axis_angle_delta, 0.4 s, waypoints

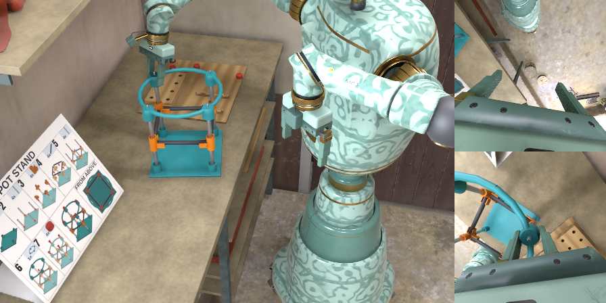R 494 -360 231, 19 11 -97, 40 -92 -3, 36. L 312 253 379, 0 0 -100, -23 97 0, 110. Base. Camera 807 1109 1228, -26 -71 -66, -93 37 -4

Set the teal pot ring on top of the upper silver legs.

right position: 0.0 0.1 0.0; rotation: 0.70 0.70 -0.10 0.8; gripper: 5.8
left position: 0.0 0.0 0.1; rotation: -0.05 -0.23 -0.97 0.4
base: 0.0 0.0 0.0
